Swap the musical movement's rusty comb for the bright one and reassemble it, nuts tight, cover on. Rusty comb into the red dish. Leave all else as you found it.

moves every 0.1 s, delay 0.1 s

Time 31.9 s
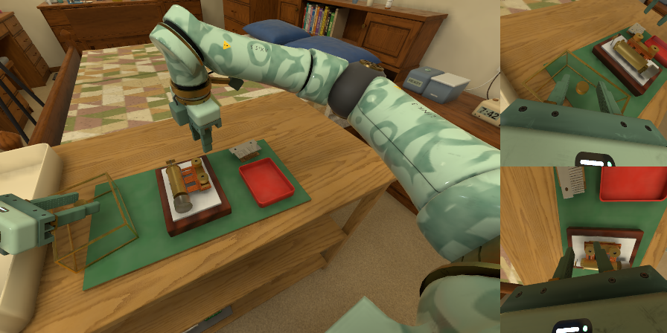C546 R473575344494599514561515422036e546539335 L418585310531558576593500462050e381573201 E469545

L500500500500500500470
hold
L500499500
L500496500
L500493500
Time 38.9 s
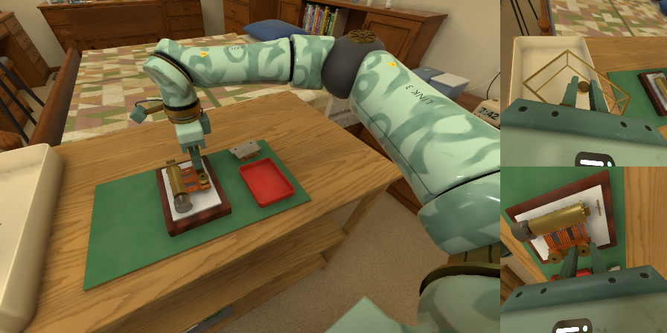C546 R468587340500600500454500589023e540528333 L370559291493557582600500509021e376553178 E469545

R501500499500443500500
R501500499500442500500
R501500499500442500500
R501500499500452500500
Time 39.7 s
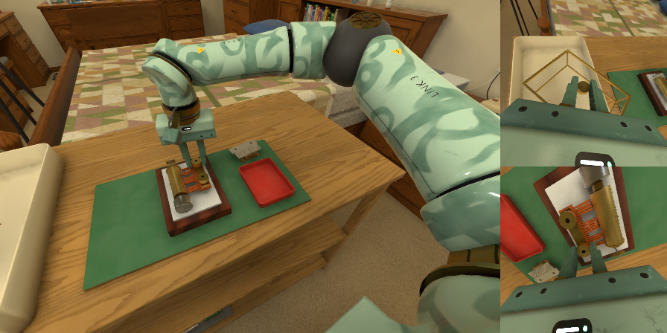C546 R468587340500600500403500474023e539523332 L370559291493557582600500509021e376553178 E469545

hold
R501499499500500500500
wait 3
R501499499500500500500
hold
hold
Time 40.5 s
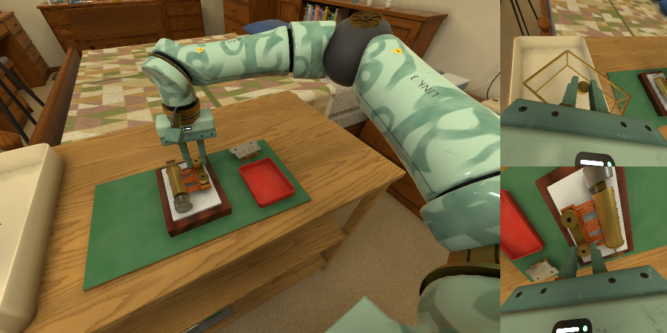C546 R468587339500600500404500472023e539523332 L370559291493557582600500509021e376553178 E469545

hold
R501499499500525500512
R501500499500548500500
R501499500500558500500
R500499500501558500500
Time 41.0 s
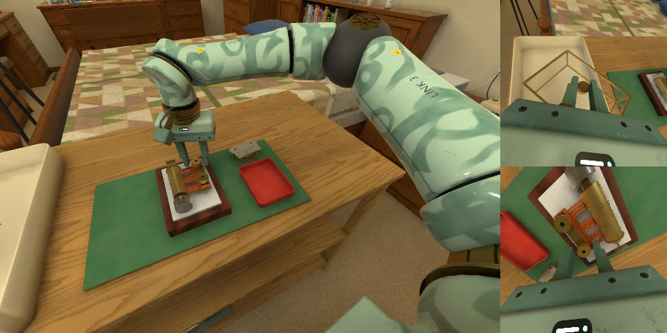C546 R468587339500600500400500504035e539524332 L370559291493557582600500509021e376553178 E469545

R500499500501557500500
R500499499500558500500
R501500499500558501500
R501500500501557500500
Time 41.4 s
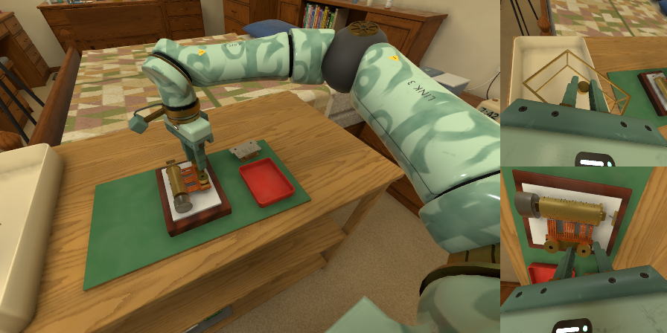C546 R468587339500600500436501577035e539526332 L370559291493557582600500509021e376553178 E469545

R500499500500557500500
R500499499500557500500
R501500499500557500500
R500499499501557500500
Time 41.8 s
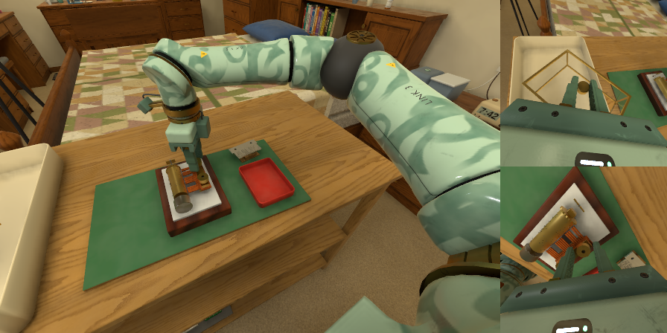C546 R468587339500600499514501599035e540529333 L370559291493557582600500509021e376553178 E469545

R500499499500558500500e500512501
R500499499500557500500
R501500500500557500500
R501500500501557500500
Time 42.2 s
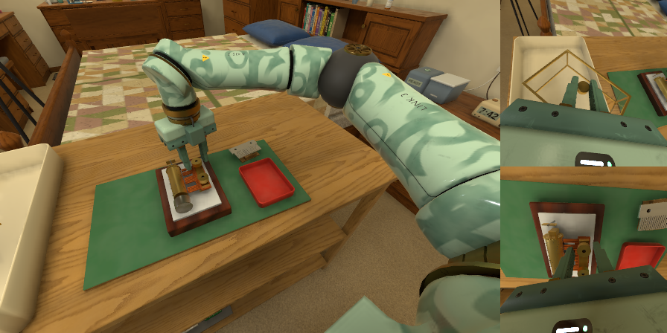C546 R468587339500600499583500556035e540533333 L370559291493557582600500509021e376553178 E469545

R501499500500558500500
R500499499500558500500
R500500499500558500500
R500500499500557500500
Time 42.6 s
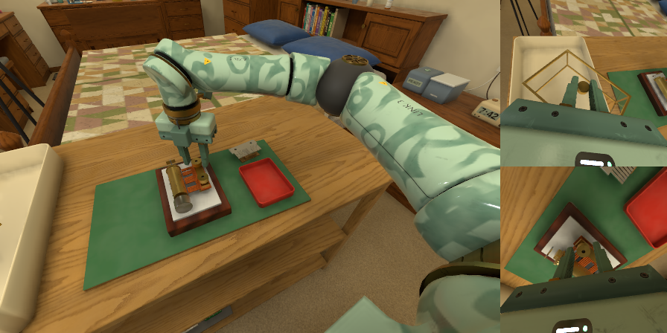C546 R468587340500600500597500475035e540537334 L370559291493557582600500509021e376554178 E469545

R501499500500558500500
R501499500500554500500
R500499499500541500500
R500500499500521500478
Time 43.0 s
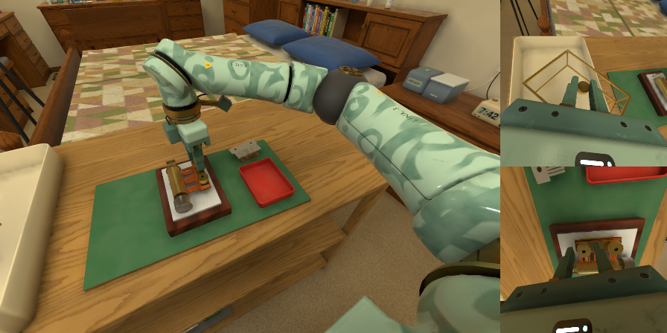C546 R468587340500600500548500412035e539541333 L370559291493557582600500509021e376554178 E469545

R500499500500488500500
R501499500500459500500e500494501
R501499500500445500500
R501499500500442500500
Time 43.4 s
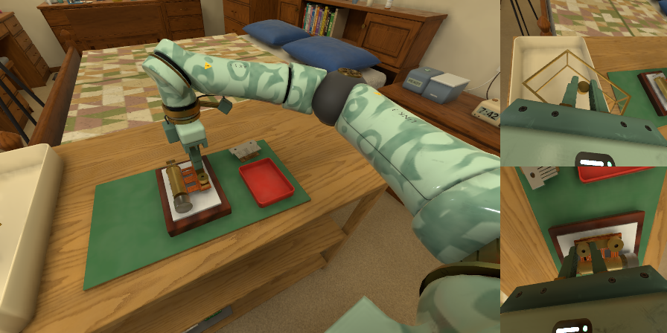C546 R468587340500600500555500417024e539541334 L370559291493557582600500509021e376553178 E469545

R501499500501442500500
R501499500501443500500
R501499500500442500500
R501499500500443500500
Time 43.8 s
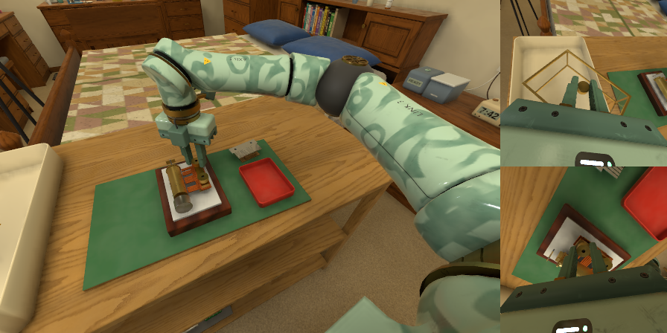C546 R468586339500600500599500486023e540536334 L370559291493557582600500509021e376553178 E469545

R500499500500443500500
R500499500500442500500
R500499500500442500500
R500499500500443500500
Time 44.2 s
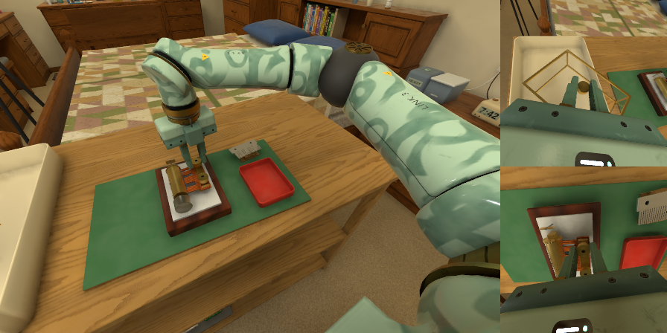C546 R468586339500600500577500564023e540532333 L370559291493557582600500509021e376553178 E469545

R500499500500443501500
R500499500500443501500
R500499500500442500500
R500499499500443500500
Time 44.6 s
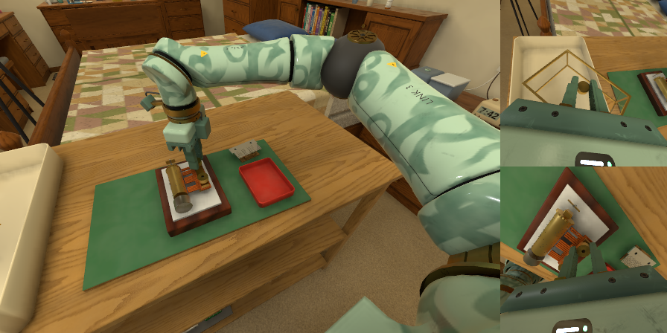C546 R468586339500600500504500600023e540528333 L370559291493557582600500509021e376553178 E469545

R500499499500443500500
R500499499500442500500
R500499499500442500500
R501499499500443500500
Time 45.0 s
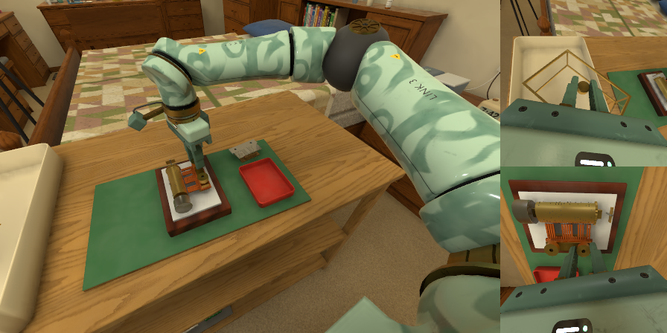C546 R468586339500600500429500570023e539525332 L370559291493557582600500509021e376553178 E469545

R501499499500442500500
R501499499500445500500
R501499499500459500500
R501499499500474500500
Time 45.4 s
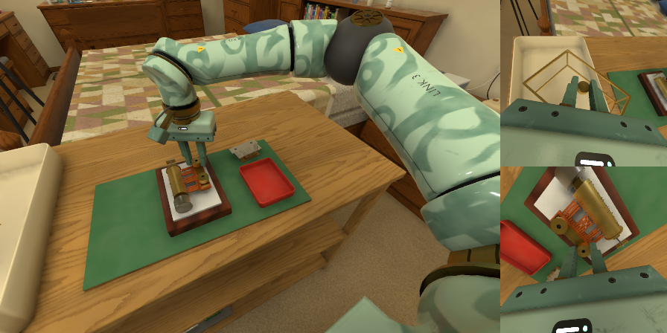C546 R468586339500600500400500496023e539522332 L370559291493557582600500509021e376553178 E469545

R501499499500488500500
hold
hold
R501499499500524500511
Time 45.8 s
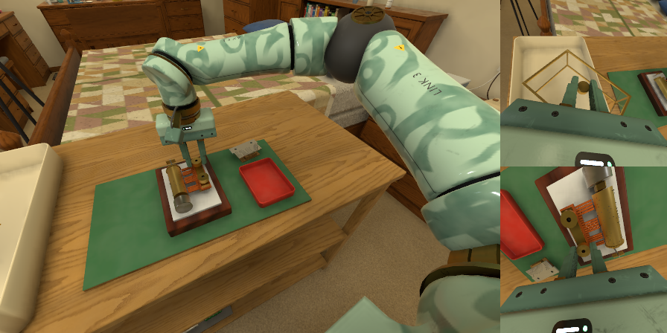C546 R468586339500600500404500472023e539521331 L370559291493557582600500509021e376553178 E469545

R501499499500547500500e501509502
R501499499500557500500
R500500500500557500500
R500500500500558500500
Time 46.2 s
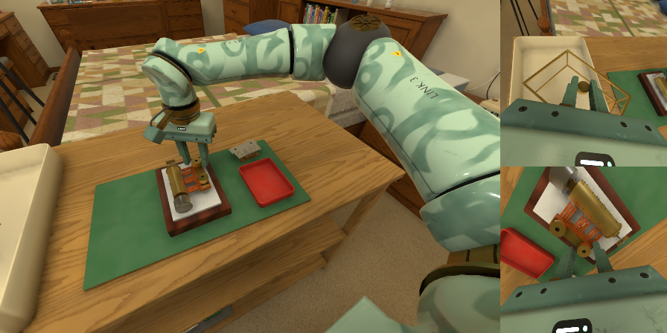C546 R468586339500600500403500525034e539524332 L370559291493557582600500509021e376553178 E469545

R501499500500557500500
R501499499500557500500
R500499499501558500500
R500499499501558500500
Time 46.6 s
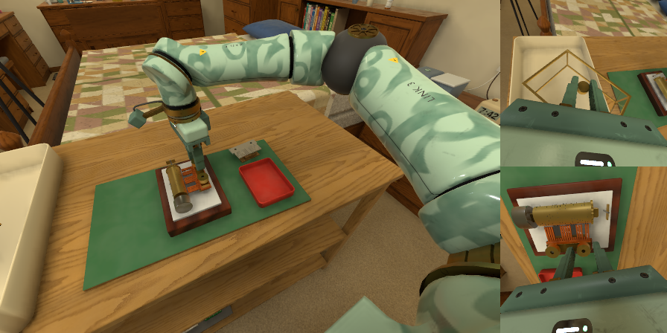C546 R468586340500600499453501588034e539527333 L370559291493557582600500509021e376553178 E469545

R500500499500558500500
R501500500500558501500
R501499500500557500500
R500499499500557500500
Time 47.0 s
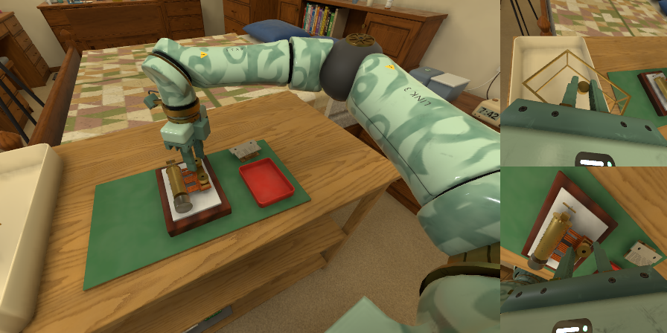C546 R468586340500600500535500594034e540530333 L370559291493557582600500509021e376553178 E469545

R500499499501557500500
R501500500501557500500
R501499500500558500500
R500499500500558500500
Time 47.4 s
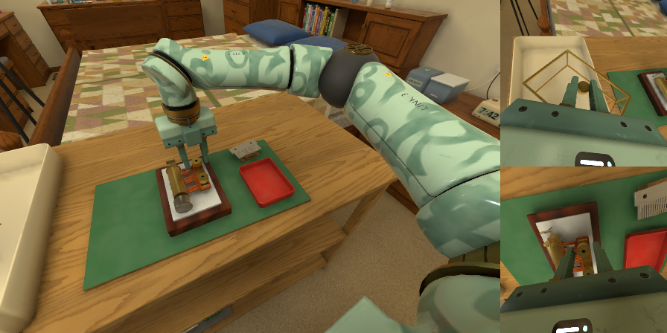C546 R468586340500600500593500537034e540533333 L370559291493557582600500509021e376553178 E469545

R500500499500557500500
R500500499500558500500e499514500
R501500499500557500500
R501499499500557500500
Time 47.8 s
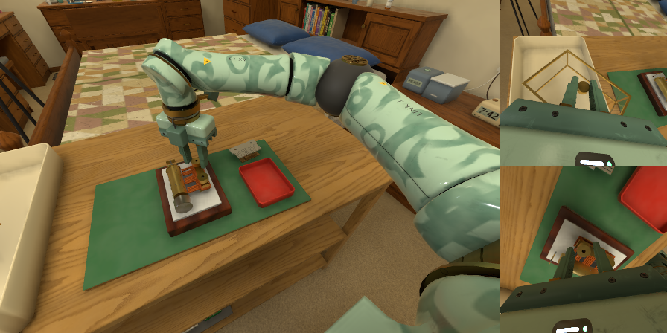C546 R468586340500600500589500455034e540538334 L370559291493557582600500509021e376553178 E469545

R500499499500554500500
R500499500500540500500
R500500500500521500478
R501499500500488500500
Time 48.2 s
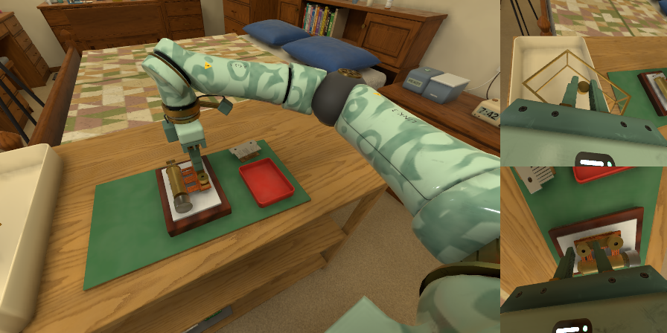C546 R468586340500600500536500407034e539542333 L370559291493557582600500509021e376553178 E469545

R501499499500459500500
R501499500500445500500
R501499500500442500500
R501499500501443500500
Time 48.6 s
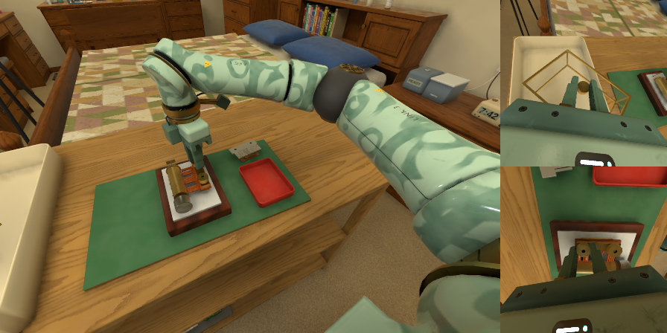C546 R468587340500600500572500430024e539539334 L370559291493557582600500509021e376554178 E469545

R501499500501443500500
R501499500500442500500
R501499500500443500500
R500499500500442500500
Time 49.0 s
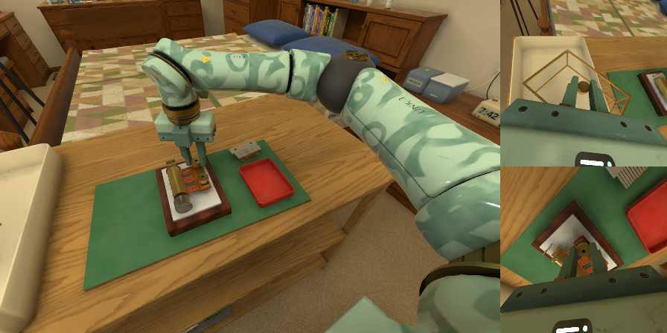C546 R468586340500600500600500506024e540534334 L370559291493557582600500509021e376554178 E469545

R500499500500442500500
R500499500500442500500e500493499
R500499500500443500500
R500499500500442500500
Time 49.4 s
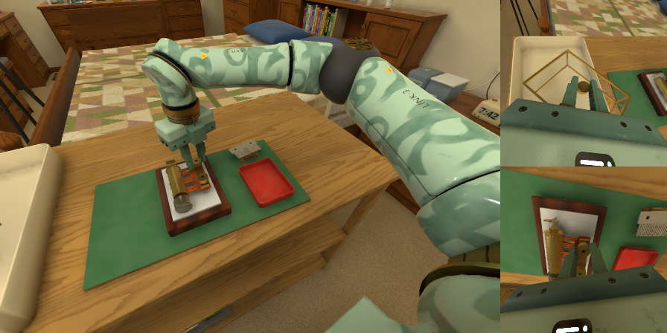C546 R468586340500600500562500578024e540531333 L370559291493557582600500509021e376554178 E469545

R500499500500442500500
R500499500500443500500
R500499499500443500500
R500499499500442500500
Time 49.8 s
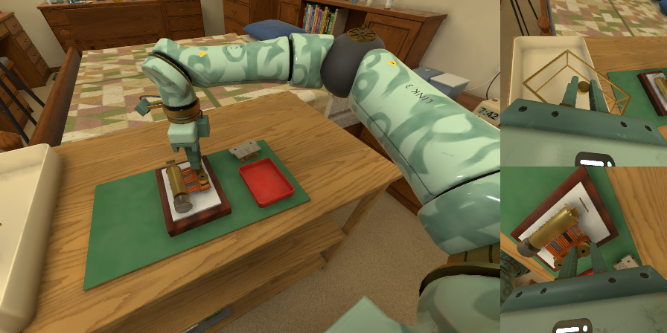C546 R468586340500600500484500599024e539527333 L370559291493557582600500509021e376554178 E469545

R500499499499442500500
R501499499499442500500
R501499499500442500500
R501499499500443500500
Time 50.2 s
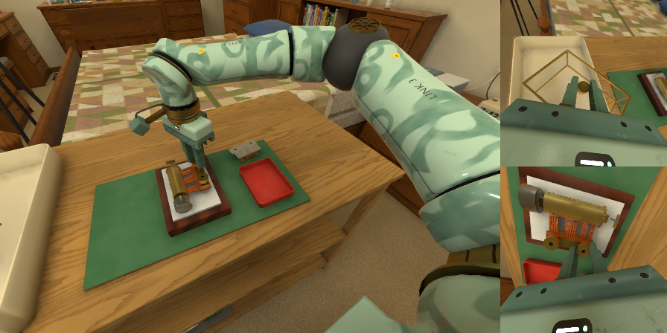C546 R468586340500600500416500554024e539524332 L370559291493557582600500509021e376554178 E469545

R501499499500445500500
R501499499500459500500
R501499499500475500500
R501499499500489500500
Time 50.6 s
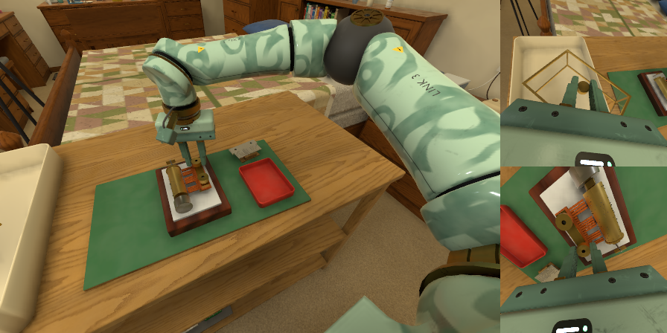C546 R468586340500600500402500483024e539522332 L370559291493557582600500509021e376554178 E469545

R501499499500496500500
hold
hold
R501499499500524500511
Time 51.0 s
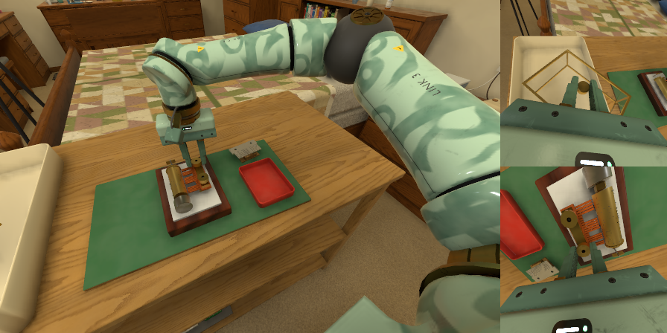C546 R468586340500600500404500472024e539522331 L370559291493557582600500509021e376554178 E469545

R501499499500547500500
R501499500500557500500e501508502
R500499500500557500500
R500500500500557500500
